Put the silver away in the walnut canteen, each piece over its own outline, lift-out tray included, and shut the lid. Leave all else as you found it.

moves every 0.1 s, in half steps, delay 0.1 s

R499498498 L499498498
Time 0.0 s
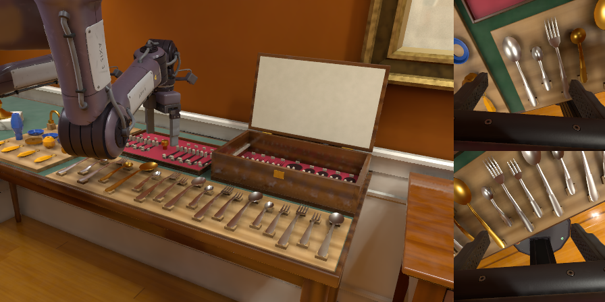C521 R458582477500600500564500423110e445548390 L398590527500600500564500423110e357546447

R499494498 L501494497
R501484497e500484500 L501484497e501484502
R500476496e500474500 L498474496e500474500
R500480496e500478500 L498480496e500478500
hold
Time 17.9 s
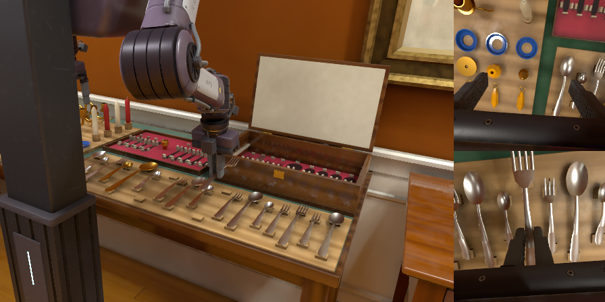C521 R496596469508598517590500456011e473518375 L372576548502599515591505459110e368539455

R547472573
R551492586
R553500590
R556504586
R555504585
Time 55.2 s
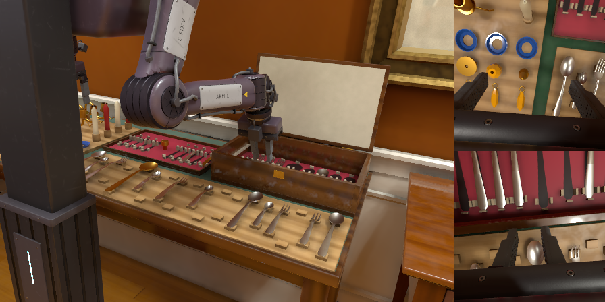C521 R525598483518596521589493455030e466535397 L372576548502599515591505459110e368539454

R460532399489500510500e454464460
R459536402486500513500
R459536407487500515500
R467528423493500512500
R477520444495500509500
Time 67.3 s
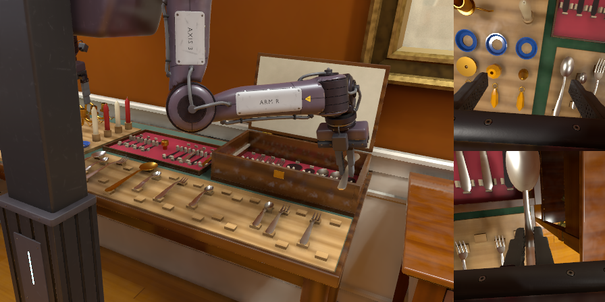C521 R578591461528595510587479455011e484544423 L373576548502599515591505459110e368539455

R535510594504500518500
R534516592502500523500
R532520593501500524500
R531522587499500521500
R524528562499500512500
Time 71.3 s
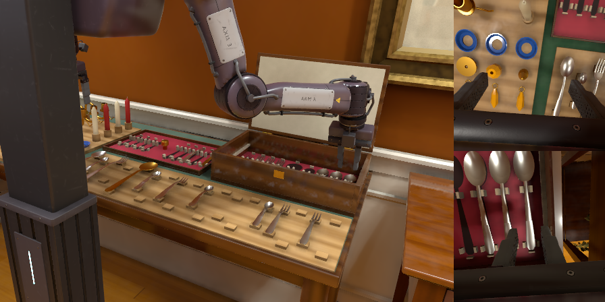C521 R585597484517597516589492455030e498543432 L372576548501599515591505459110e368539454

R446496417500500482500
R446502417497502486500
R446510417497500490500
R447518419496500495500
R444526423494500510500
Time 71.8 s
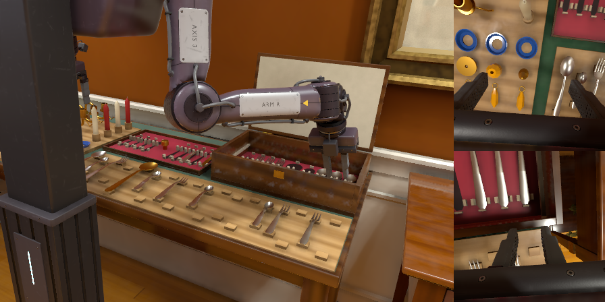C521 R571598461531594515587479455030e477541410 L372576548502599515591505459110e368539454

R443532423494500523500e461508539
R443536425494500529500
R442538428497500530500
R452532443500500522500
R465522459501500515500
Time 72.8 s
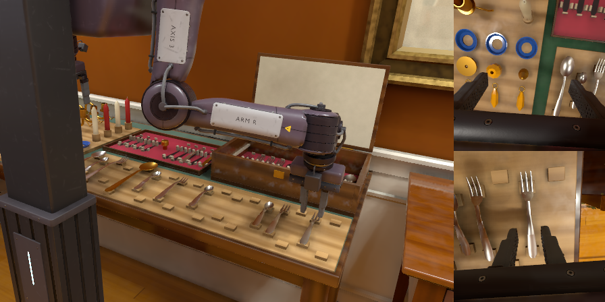C521 R552609437506599511590500456030e471544422 L372576548502599515591505459110e368539454

hold
R499500498
R502500499
hold
hold
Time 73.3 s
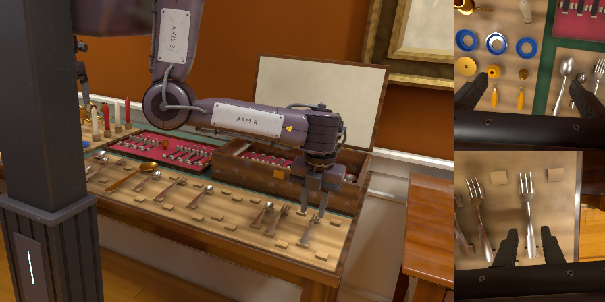C521 R553609437506599511590500456030e472544422 L372576548502599515591505459110e368539454

hold
R497524499
R496550497498502501500
R496550493
R498538496500500500478
R499522498
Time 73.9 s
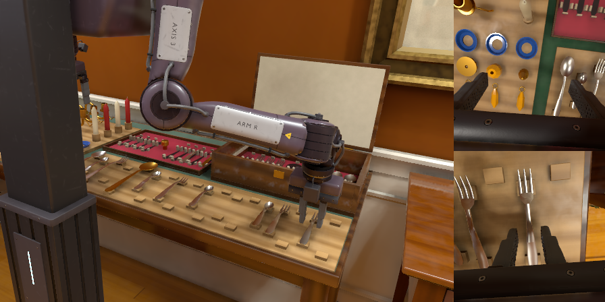C521 R552618437505599510589500455030e472542414 L372576548502599515591505459110e368539454

R499508498
hold
hold
hold
hold
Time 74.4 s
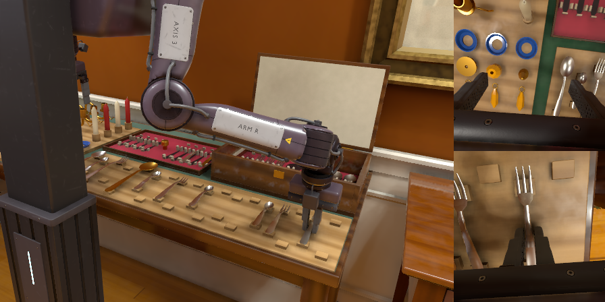C521 R553620437505599510589500455011e472542413 L372576548502599515591505459110e368539454

hold
hold
R497474499
R498448501
R500440500
R499448498e506512566
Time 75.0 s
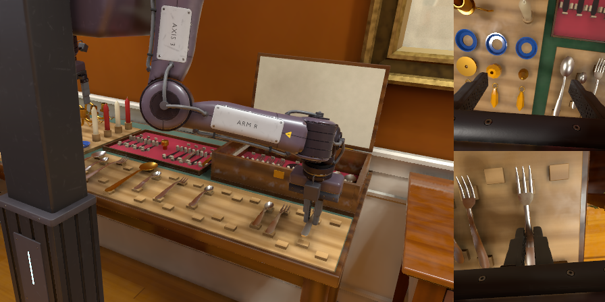C521 R553611437505599511589500455011e471543419 L372576548502599515591505459110e368539454

R496470497e503508552
R497490499
hold
hold
hold
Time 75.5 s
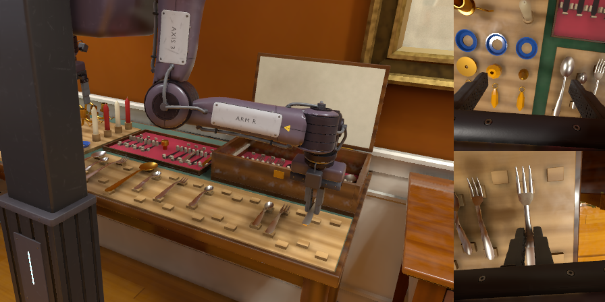C521 R552608437505599510589500455011e472544426 L372576548502599515591505459110e368539454

hold
B500502500
B500510500
B500520500
B499531500
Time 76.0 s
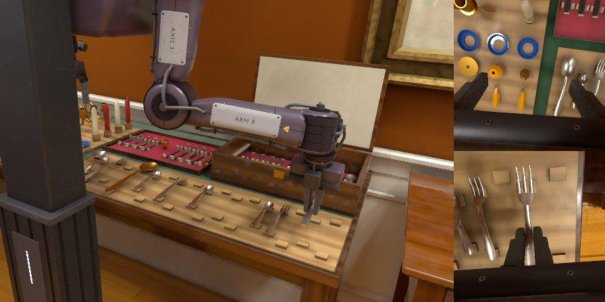C521 R550608438505599511589501455011e468544428 L370575550501599515591505459110e365539456

B499540500
B499548500
B500553499
B500558499
B499560500
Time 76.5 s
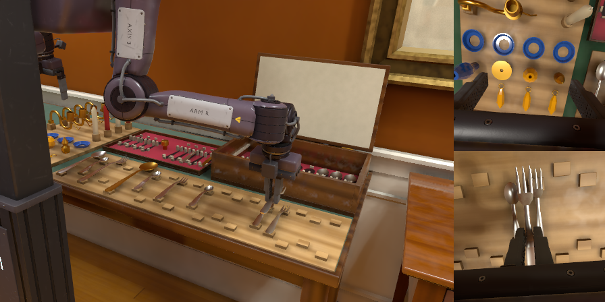C521 R524608450505599510589500455011e444544439 L344576562502599515591505459110e340539468

B499561500
B499561500
B499559499
B499555500
B499549500
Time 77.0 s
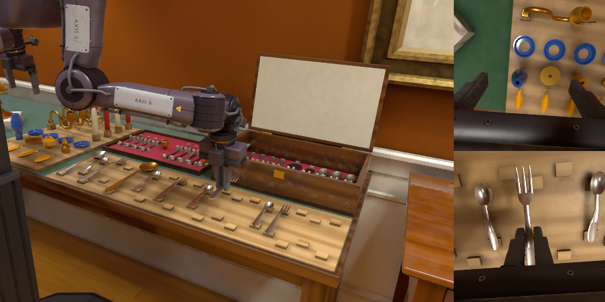C521 R494607464505599510589500455011e414544453 L314576576502599515591505458110e310539482

B500541500
B500532499
B500523500
B500513500
hold
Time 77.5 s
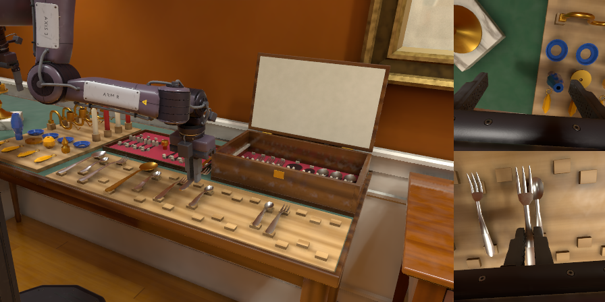C521 R479607471505599510589500455011e399544460 L299576584502599515591505458110e295539489

hold
R500488518e487502529 B500500500
R492472542500500496500e471500541
R489454563498500483500e447492483
R490442576497500470500e444480407
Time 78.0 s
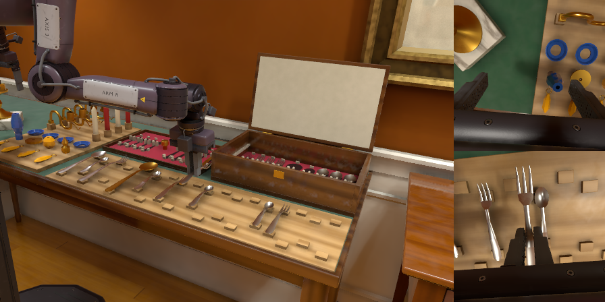C521 R479602479511599509589495455011e393544462 L300576583501599515591505458110e296539489

R489446583500500469500
R486462585503498474500
R482492591505498487500
R480520596504498498500
R479530599501500506500
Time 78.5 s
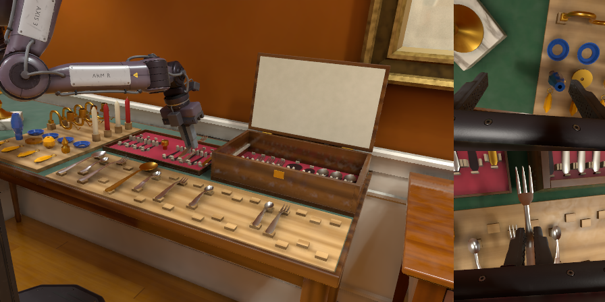C521 R475596504528595510587479455011e398538436 L300576583502599515591505458110e295539489

R477530598502500513500
R475528599503498516500
R473530595503498516500
R474530593502500517500
R476532592500500518500
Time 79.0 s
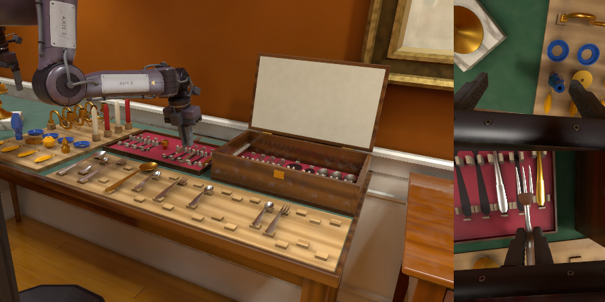C521 R469605532514598511589493455011e407544455 L300576583502599515591505458110e296539489

R478530596501500515500
R480526590500500509500
R484520572500500504500
R489512550
R493504526
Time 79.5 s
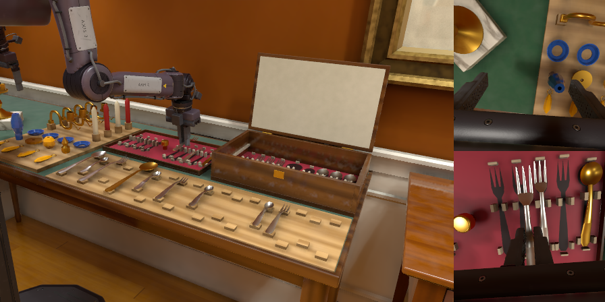C521 R465612554505599511589500455011e415544472 L300576584502599515591505458110e296539489

R498500505500500500500
hold
hold
R497522499
R496544502500498500500
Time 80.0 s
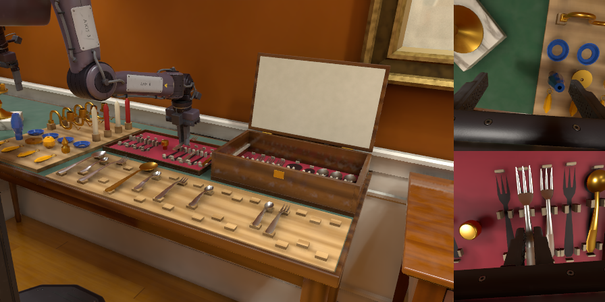C521 R464614555505599511589500455011e417544473 L300576583502599515591505458110e296539489

R500540500
R499526498
R499516498
R499510498502500499508
hold
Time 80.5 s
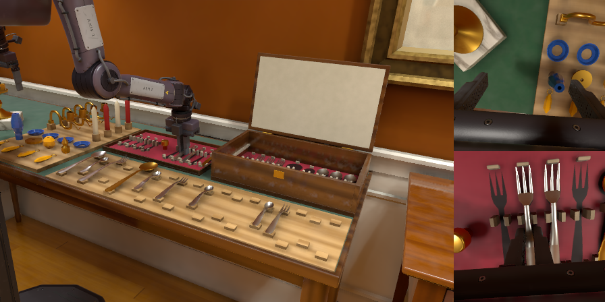C521 R464622555505599511590500456011e419544474 L300576583502599515591505458110e296539489

hold
R499500498
hold
hold
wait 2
R499474498
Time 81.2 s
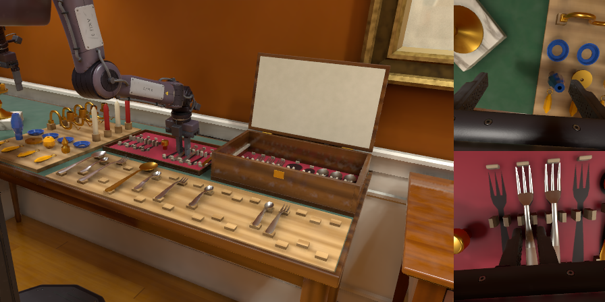C521 R464623555505599511590500456019e419544473 L300576583502599515591505458110e296539489

R497452495500500500511
R490446476
R484450450501500497500
R477468425503500496500
R471488409504500494500
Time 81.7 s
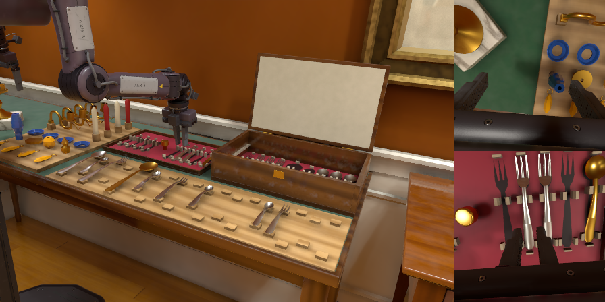C521 R461610545507599512590499456030e410545463 L300576583502599515591505458110e296539489

R470496403504500494500
R472496402502500495500
R472498402500500496500
R470498403498500496500
R470498403497500499500
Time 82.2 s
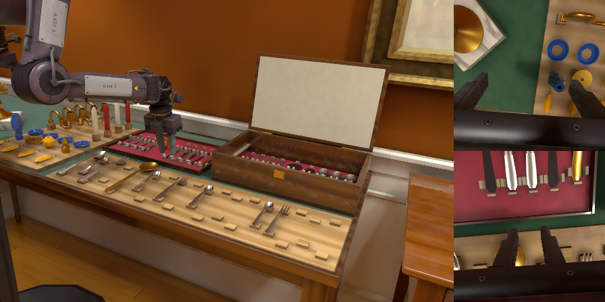C521 R453609519512598514590495456030e398539438 L300576583502599515591505458110e296539489

R468498402497500504500
R468498402497500508500
R468498407497500508500
R474500424497500508500
R483500446
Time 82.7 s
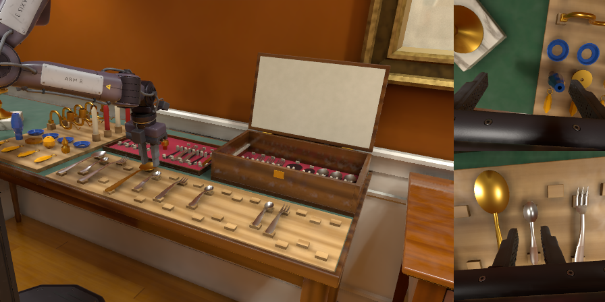C521 R445609494507599512590499456030e380530431 L300576583502599515591505458110e295539490

R490500471499500503500e487492495
Re501498497
hold
hold
hold
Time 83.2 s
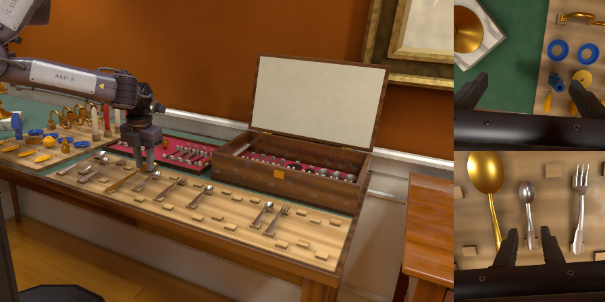C521 R444609490505599511590500456030e378529430 L300576583502599515591505458110e296539489

hold
R499524498500502500500
R499550498
R501550497
R501538497500500500479
R500522500
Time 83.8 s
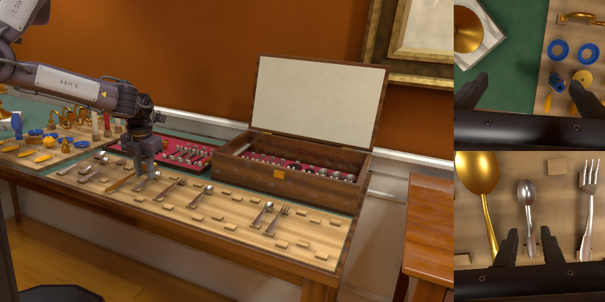C521 R444618490505599511589500455030e384529427 L300576583502599515591505458110e296539489

hold
R497500499
hold
R499500498
hold
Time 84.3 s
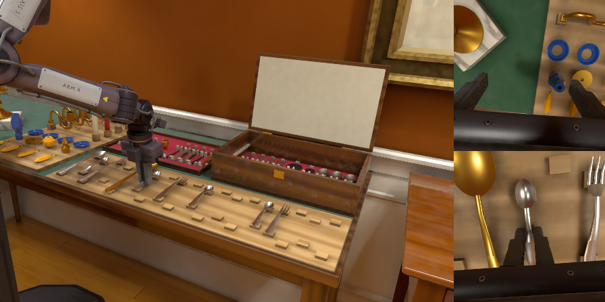C521 R443620490505599511589500455012e384529427 L300576583502599515591505458110e296539489

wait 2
R500476500
R499452503
R492446524500500496500
R485454552501500493500
R477472576502500495500
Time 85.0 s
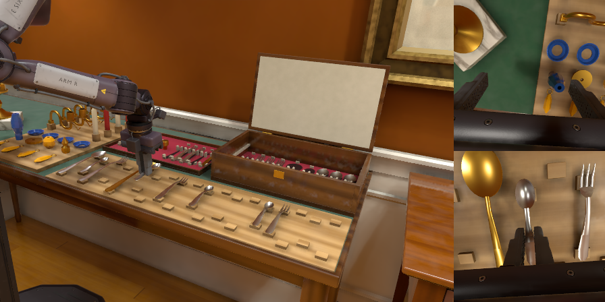C521 R442611494508599511589498455012e383528426 L300576583502599515591505458110e295539489

R471492592504500498500
R470502597505500502500
R469504595
R467504596502500504500
R467502596
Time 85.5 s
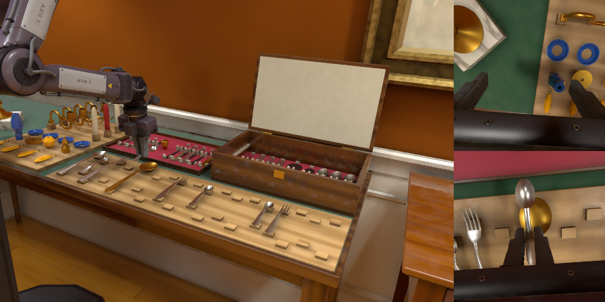C521 R435610520508599513589499455012e398536433 L300576583502599515591505458110e296539489

R467502596
R469502595
R469502595
R470502593499500503500
R468502594
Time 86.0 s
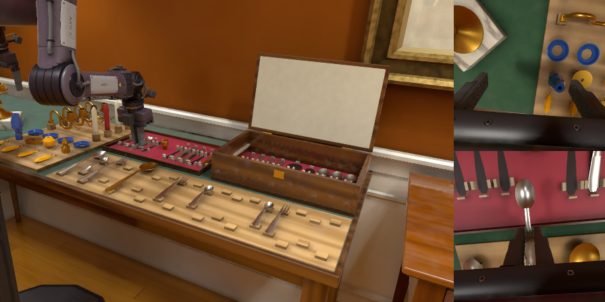C521 R426611547507599513589500455012e409544454 L300576583502599515591505458110e296539489

R467502596498498501500
R468502594
R471502590499500503500
R475502572
R483500551500500500500
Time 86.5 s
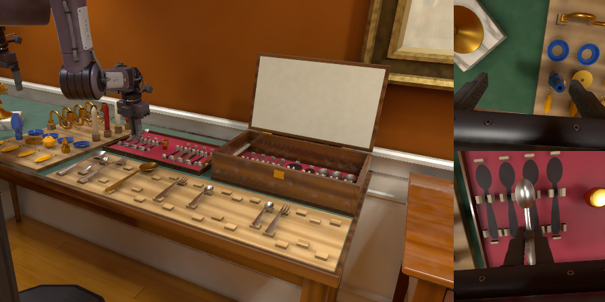C521 R418612573505599511589500455012e410544479 L300576584502599515591505458110e296539489

R492498524
hold
hold
hold
hold
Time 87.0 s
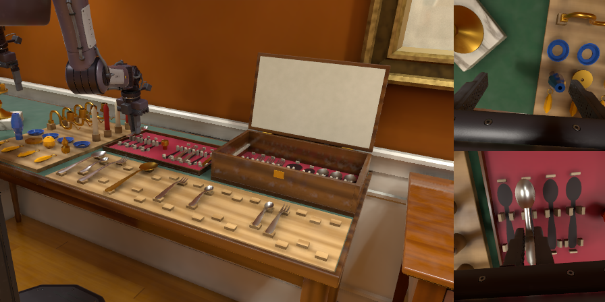C521 R416612578506599511589500455012e410543483 L300576583502599515591505458110e296539489

hold
R502524499
R501546497
R500544496
R501528497
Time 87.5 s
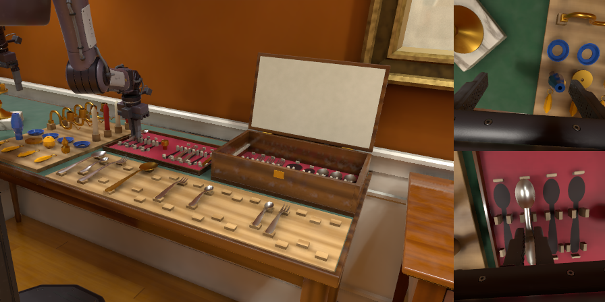C521 R416619578506599510589500455012e410543484 L300576583502599515591505458110e296539489

R499516498
R499510498500500500510
R501504497500500500508
R501502497
hold
